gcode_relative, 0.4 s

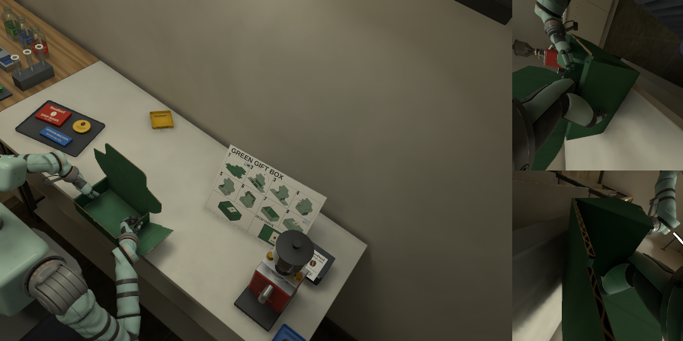R 423 -116 917, 90 0 -43, 0 100 0, 0, tips 13 34 104, 19 44 104, 5 44 106. L 405 115 895, 43 -1 -90, 2 100 0, 4, tips 12 -34 102, 17 -50 104, 3 -50 104. Base. Camera -137 -731 2316, 59 24 -77, 57 -80 19

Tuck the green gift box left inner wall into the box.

T1 G91 G1 X1.9 Y-0.8 Z3.7
T1 M100 (thumb) -1.6 -7.4 5.1
T1 M100 (index) 0.5 5.1 2.8
T1 M100 (middle) -0.3 2.2 0.6
T2 G91 G1 X1.1 Y-0.2 Z-13.7 A0.4 B0.0 C0.0 S0.0
T2 M100 (thumb) 0.1 3.9 1.4
T2 M100 (index) 0.2 -2.4 0.3
T2 M100 (middle) 0.3 -2.9 1.8
